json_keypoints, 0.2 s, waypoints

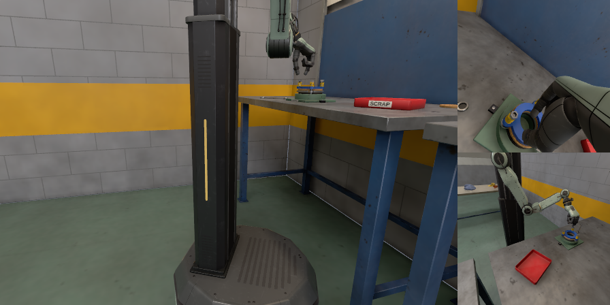R 187 572 1014, 0 0 -100, 86 51 0, 15, tips 19 32 148, 21 79 150, 8 53 89, -13 48 80. Base. Camera 141 -896 942, -23 94 -26, 97 24 1
{"arm": {"points": [186.9, 571.7, 1133.5, 171.7, 563.1, 1013.5, 201.6, 581.0, 1013.5], "thumb": [19.5, 31.6, 148.4], "index": [20.5, 78.6, 149.7], "middle": [7.5, 52.5, 89.3], "ring": [-13.3, 48.4, 79.9]}, "base": [0.0, 0.0, 0.000]}

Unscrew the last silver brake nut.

{"arm": {"points": [203.6, 548.5, 1132.2, 194.6, 544.6, 1012.2, 213.1, 552.2, 1012.2], "thumb": [20.6, 41.0, 146.0], "index": [22.1, 70.8, 147.6], "middle": [7.8, 52.5, 88.0], "ring": [-13.3, 48.4, 78.2]}}
